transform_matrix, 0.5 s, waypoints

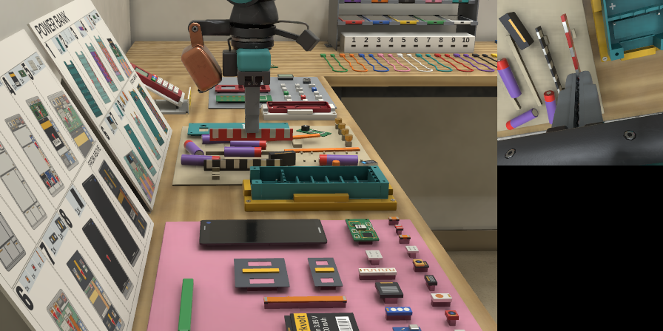R 809 -259 915, 0 0 -100, -23 97 0, 2. Camera 606 818 1208, 18 -93 -31, -98 -19 1
matrix: -0.972 -0.234 -0.001 0.809 -0.234 0.972 -0.003 -0.259 0.002 -0.003 -1.000 0.915; gripper: 0.002

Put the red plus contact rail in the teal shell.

matrix: -0.974 -0.225 -0.003 0.704 -0.225 0.974 0.004 -0.243 0.002 0.004 -1.000 0.903; gripper: 0.000
